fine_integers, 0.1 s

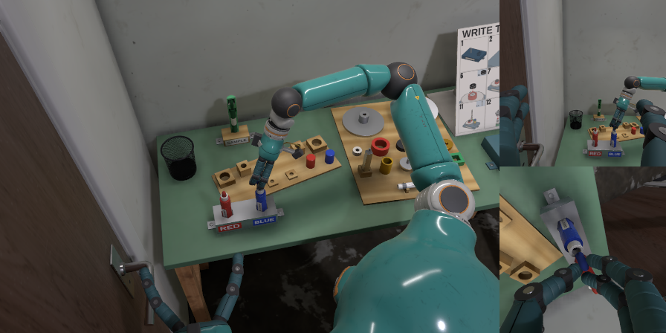R 492 -59 166, 10 41 -91, -56 78 29, 0, tips 0 -9 146, 12 12 147, -12 5 146. L 317 295 428, 77 -63 11, -63 -78 -3, 126, tips 0 75 145, 12 -74 147, -12 -74 147. Base. Camera 11 456 1068, 45 -46 -77, -76 -65 -6
49248,-5911,16576,-8129,27565,5560,40,0,-889,14552,1152,1200,14704,-1151,520,14569,31685,29533,42801,17129,-6366,19311,12610,0,7514,14545,1152,-7408,14653,-1151,-7408,14653,0,0,0

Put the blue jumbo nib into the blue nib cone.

49190,-6064,16273,-8130,27620,5587,18,0,-582,14417,1151,602,14504,-1152,521,14484,31689,29515,42803,17128,-6369,19311,12610,0,7515,14544,1152,-7410,14652,-1151,-7410,14652,-1,-5,-1
